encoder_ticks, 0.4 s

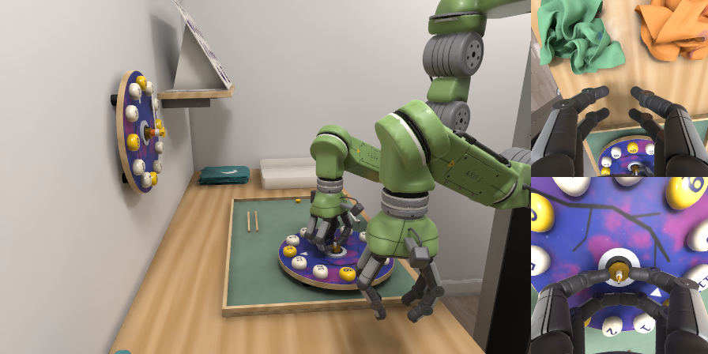R joints -29 2 33 79 117 152 107, 453 9 42, 0 0 -100, 79 62 0, 20, tips 17 -18 131, 18 18 131, -18 6 127, -18 -5 127. L joints 22 -26 83 59 113 156 -100, 431 339 123, 0 0 -100, 98 -18 0, 29, tips 19 23 147, 18 -23 146, -18 -23 146, -18 22 146. Torso joints 700. Base. Camera 643 784 463, -5 -96 -29, -100 6 -2
1719,2073,2422,2951,3375,3779,3269,20,17,-18,131,18,18,131,-18,6,127,-18,-5,127,2299,1751,2996,2716,3332,3828,915,29,19,23,147,18,-23,146,-18,-23,146,-18,22,146,700,0,0,2048

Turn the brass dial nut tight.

1714,2074,2400,2978,3365,3787,3370,5,18,2,118,18,-13,110,-18,-14,112,-18,14,112,2300,1752,2996,2715,3332,3828,914,29,19,22,146,18,-23,147,-18,-23,147,-18,22,146,700,0,0,2048
